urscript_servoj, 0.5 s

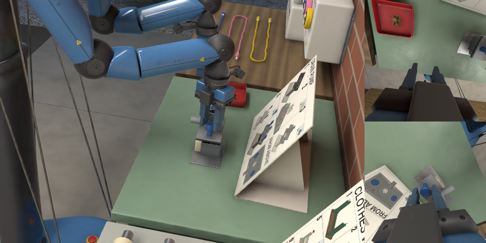R joints -32 22 76 0 -98 145, 499 41 973, 0 0 -100, -92 40 0, 34. L joints 16 -1 112 0 -110 -11, 406 305 997, 0 -1 -100, 8 -100 1, 40. Torso joints 845. Base. Camera 685 -1128 1717, -19 82 -53, 96 27 8
servoj([-0.5514, 0.3895, 1.3254, -0.0040, -1.7156, 2.5309]) # right
rq_move(162) # right
servoj([0.2735, -0.0254, 1.9483, 0.0069, -1.9236, -0.1913]) # left
rq_move(146) # left
set_torso([0.845])
set_base([0.000, 0.000, 0.0000])

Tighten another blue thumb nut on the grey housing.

servoj([-0.5499, 0.3855, 1.3329, -0.0024, -1.7142, 1.3435]) # right
rq_move(164) # right
set_base([0.000, 0.000, 0.0003])
